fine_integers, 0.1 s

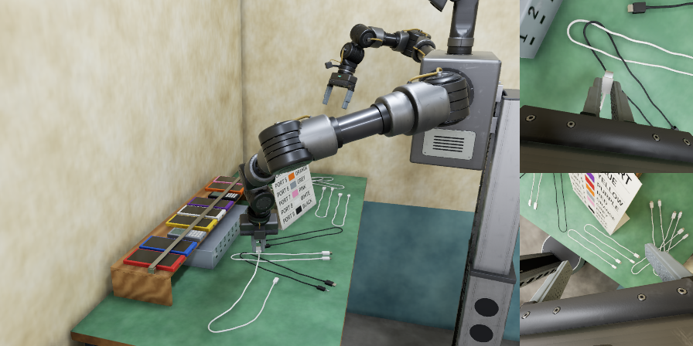R 484 -394 424, 21 31 -93, 82 -57 0, 110. L 535 253 84, 14 -28 -95, -89 -46 1, 15. Base. Camera 49 1326 732, 39 -86 -33, -91 -41 0
48407,-39434,42402,-25915,-13472,-4999,11000,53474,25301,8358,25212,-15254,3988,1488,0,0,0

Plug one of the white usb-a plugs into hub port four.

48430,-39508,42366,-25908,-13466,-4991,11000,56615,21624,9042,28385,-9732,4507,0,0,-1,0
